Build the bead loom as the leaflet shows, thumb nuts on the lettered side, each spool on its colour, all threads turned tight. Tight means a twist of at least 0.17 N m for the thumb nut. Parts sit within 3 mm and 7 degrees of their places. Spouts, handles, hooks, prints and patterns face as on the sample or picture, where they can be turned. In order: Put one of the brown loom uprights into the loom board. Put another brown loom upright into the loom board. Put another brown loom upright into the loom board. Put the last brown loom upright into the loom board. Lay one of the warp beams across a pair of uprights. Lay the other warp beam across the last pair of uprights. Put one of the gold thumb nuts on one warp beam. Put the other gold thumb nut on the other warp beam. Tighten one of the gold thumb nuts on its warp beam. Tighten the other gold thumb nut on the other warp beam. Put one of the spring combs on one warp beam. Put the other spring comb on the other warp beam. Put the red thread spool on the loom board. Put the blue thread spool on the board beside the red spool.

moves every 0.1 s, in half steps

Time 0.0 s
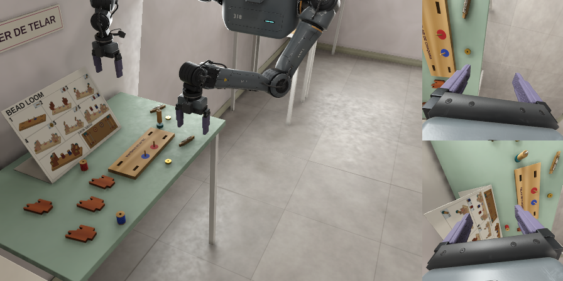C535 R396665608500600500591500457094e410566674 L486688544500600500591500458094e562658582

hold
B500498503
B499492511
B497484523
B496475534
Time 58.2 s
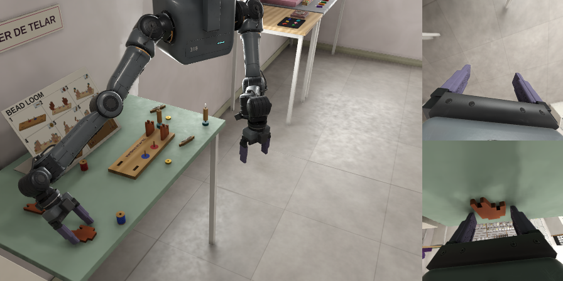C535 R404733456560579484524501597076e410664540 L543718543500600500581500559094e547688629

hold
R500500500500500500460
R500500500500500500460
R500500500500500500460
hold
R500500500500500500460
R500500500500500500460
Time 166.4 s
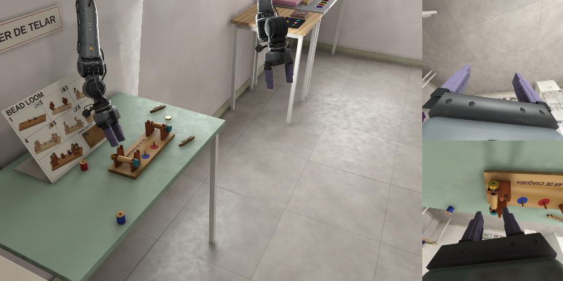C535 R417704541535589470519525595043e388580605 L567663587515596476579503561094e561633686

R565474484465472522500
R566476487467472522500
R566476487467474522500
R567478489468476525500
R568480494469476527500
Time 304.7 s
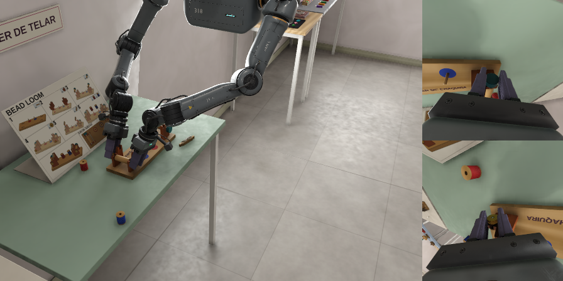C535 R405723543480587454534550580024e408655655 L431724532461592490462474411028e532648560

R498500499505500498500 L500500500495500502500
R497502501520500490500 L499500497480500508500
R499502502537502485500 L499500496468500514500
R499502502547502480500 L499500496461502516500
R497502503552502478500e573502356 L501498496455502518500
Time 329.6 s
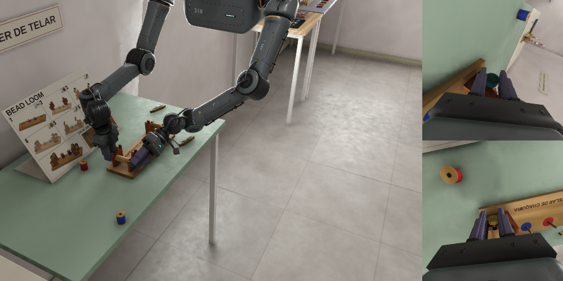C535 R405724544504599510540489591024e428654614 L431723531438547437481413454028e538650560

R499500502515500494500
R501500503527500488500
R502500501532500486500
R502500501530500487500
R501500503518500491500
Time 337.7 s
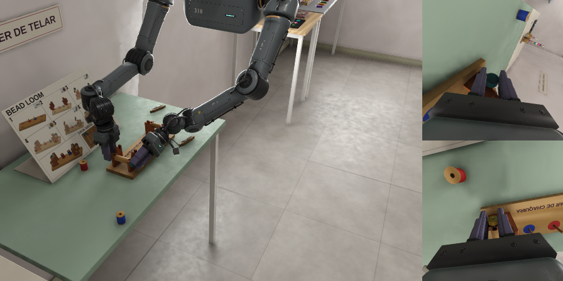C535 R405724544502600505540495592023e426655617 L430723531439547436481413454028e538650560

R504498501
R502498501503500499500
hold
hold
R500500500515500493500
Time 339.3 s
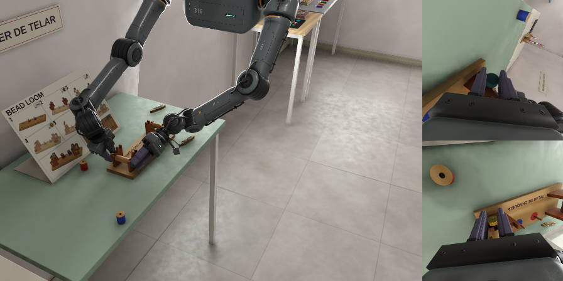C535 R406724545515593535537462585024e420638598 L431723531439547437481413454028e538650560

hold
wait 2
R502500501 L500502500498500499500
R503504503 L504508501496502499500
R504508506500500500500 L506510502494502498500
R506512508498500499500 L508514503492500497500
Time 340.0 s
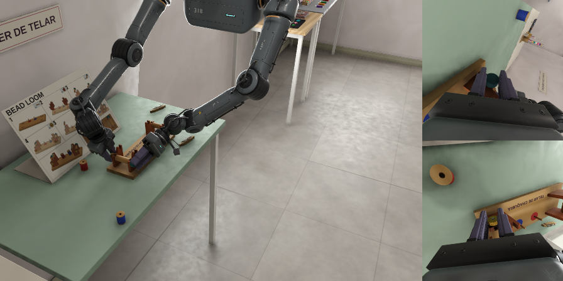C535 R406724545514593534537463585023e420638598 L431723531438545436481412456029e538650560

R506514508 L509516505
R507514511 L509518505497500497500
R506512508 L509516505
R504508506 L505510504501502496500
R503504503 L503506503503500497500
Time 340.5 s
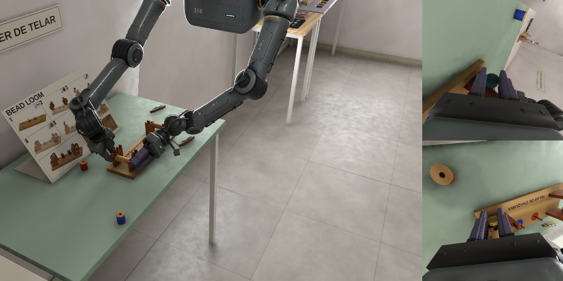C535 R406724545515593533537464586023e420639599 L431723531438543435482411458028e537650561

R501500503 L501502503505500498500
R500498500502500501512 L499498502505500498513
hold
hold
hold
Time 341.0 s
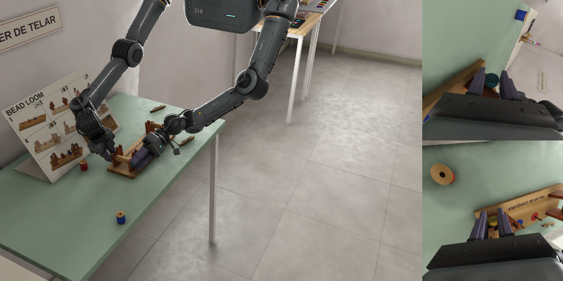C535 R406724545514593534537463585023e420638598 L431723531438545435482412457041e537650561

hold
hold
hold
hold
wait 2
R494482498 L509488510
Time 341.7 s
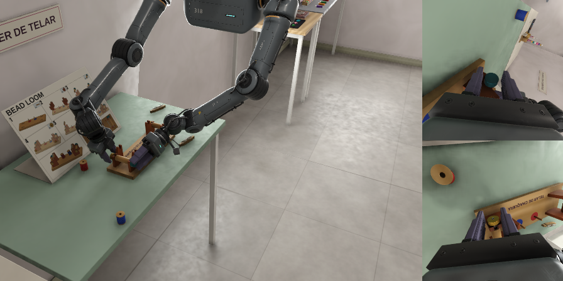C535 R406724545514593534537463585035e420638598 L431723531438545436481412456041e538650560

R487462494501500498500 L517470519503500499500
R486442487 L521450526504500499500
R487434483498498499500e505486485 L517440529
R494458487e522508497 L512462521
R499488497e533528509 L504488508
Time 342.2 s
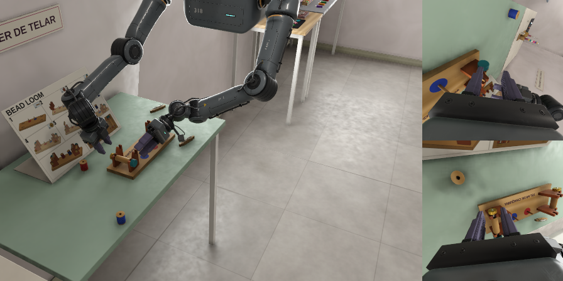C535 R403710541515593533536464586035e421636596 L435711538438547437481413454041e545648554

Re535534516
R501500503e530532517 L500500500
Re526528517
Re521524518
Re517522519
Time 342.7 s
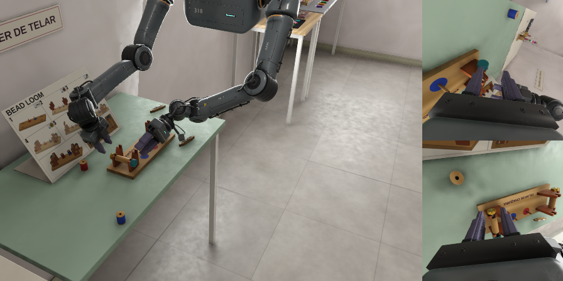C535 R403710542515593534536463586035e429644600 L435711538438547436481413455041e545648554

Re513518517
Re509516516 L500500500501500498500
Re506514515
Re504512512 L500500500
hold
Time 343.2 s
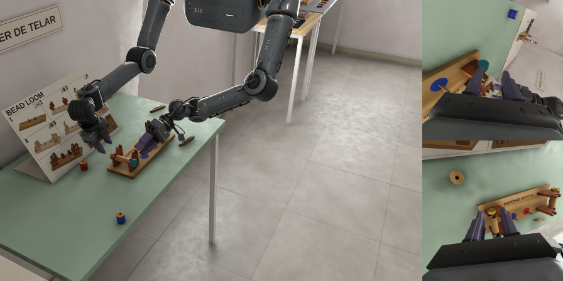C535 R403710542515593534536463586035e431648604 L435711538439547437480413454041e545648554

Re499506508
L500498500
R492494487490488499500 L501468503
R482486466476476496500 L501426504e511474463
R479484457470468496500 L500406500e511466457
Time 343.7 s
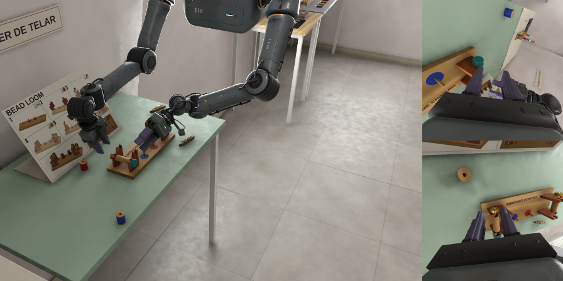C535 R401709538514595527527470592035e431649605 L436703539439547437480413454041e546645550

R478490461468464495500e502506507 L500406500e509468463
R478492478472462495500e502508511 L501424503
R477488494480458497500e502508511 L500444500
R475482512487454500500e499510515 L498466499
R475480529497454501500e498514518
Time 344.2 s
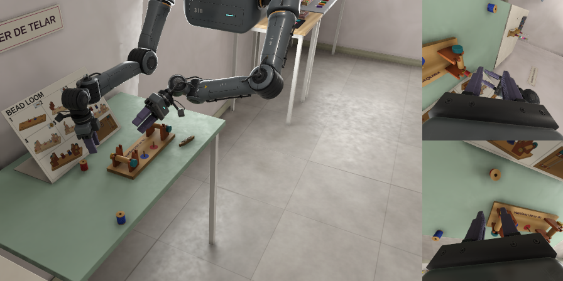C535 R395705534511599510488491599035e432651608 L436685538439547437480413454041e547639543

R477478543501454504500e500516523
R481474542499452504500e506516525 L500500500
R487470538497452503500e513516524
R490468535492454504500e521518520
R494466530489454502500
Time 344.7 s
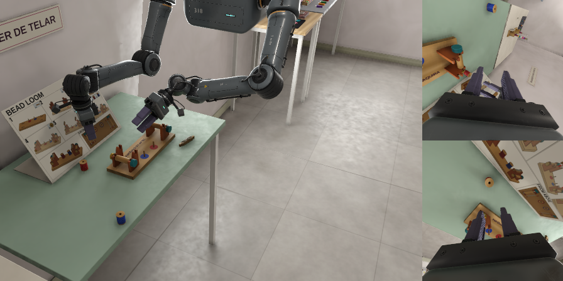C535 R390698544503599510450492586035e434656614 L436685538439547437480413454041e547639543

R498466525489456502500
R500470519489462501500
R500476513492470499500
R499486508494482500500
hold
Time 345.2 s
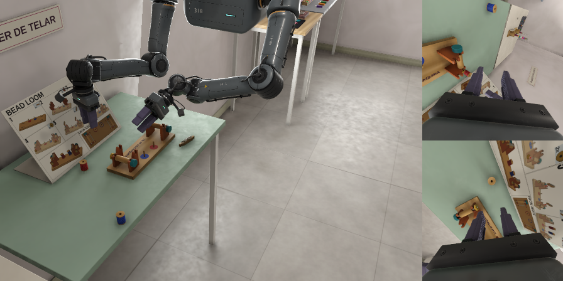C535 R389690549500600500422500563035e442657615 L436685538439547437480413454041e547639543

R500500500
hold
hold
B497502500
B492508500
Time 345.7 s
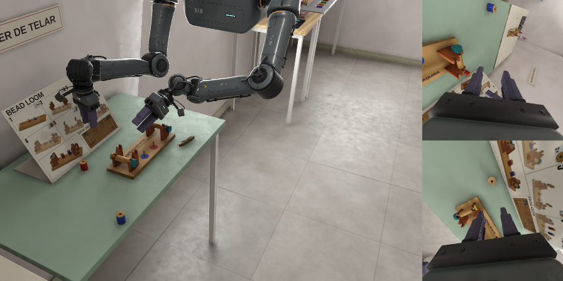C535 R390690549500600500422500563035e442657615 L436684539439547437480413454041e548639543

B486516500
B481523500
B475529500
B469535500
B464540499
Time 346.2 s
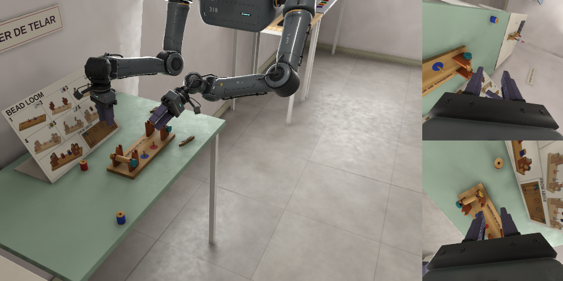C535 R407690555500600500422500563035e460657621 L453684544439547437480413454041e565639549

B461544499
B459547500
B457550500
R502500501 B456551500
B457550500
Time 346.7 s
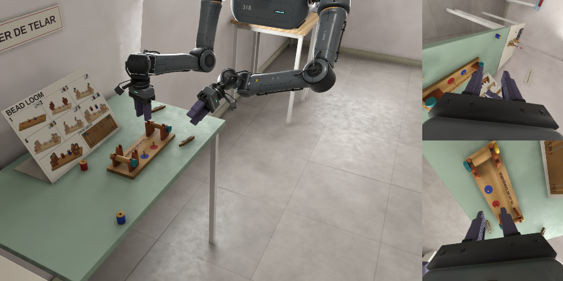C535 R441690566500600500422500563035e493657631 L487685555439547437480413454041e598639559

B458549499
B459547499
B462543500
B466538500
B471534500
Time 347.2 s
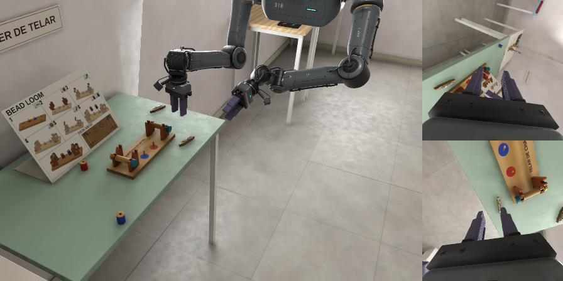C535 R472690576500600500423500563035e525658642 L518685565439547437480413454041e630639569

B476528500
B481521500
B487514500
B494507500
hold
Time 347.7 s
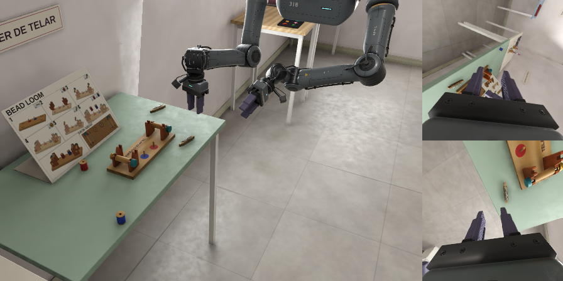C535 R486690580500600500423500563035e538658646 L532685569439547437480413454041e643639573

hold
hold
hold
hold
R499502502
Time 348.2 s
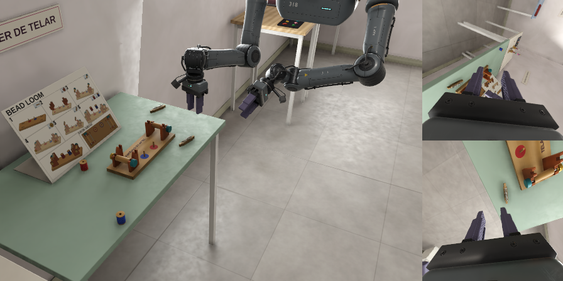C535 R485690580500600500423500563035e538657646 L531685569439547437480413454041e643639573

R494516506
R487532514
R477552524
R472568531
R469578534
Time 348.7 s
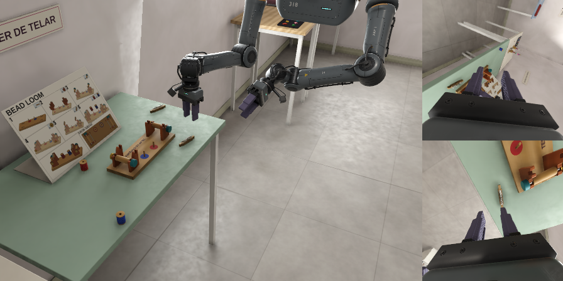C535 R480703585500600500423500563035e535660651 L531685569439547437480413454041e643639573

R470582532
R477580524500500500500
R484576516
R492560506
R497542501
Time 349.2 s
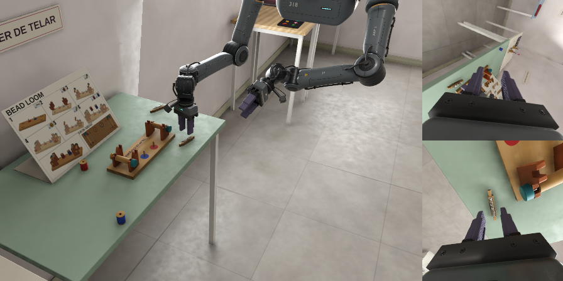C535 R475723590500600500423500563035e526661660 L531685569439547437480413454041e643639573

R501522498
R502508501
R500500500
hold
hold
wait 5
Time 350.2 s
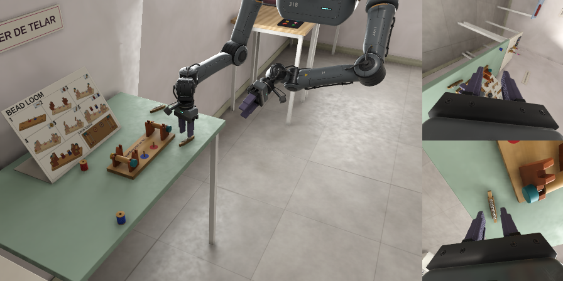C535 R475725590500600500423500563035e525661661 L531685569439547437480413454041e643639573

R499500497
hold
hold
hold
R501512503
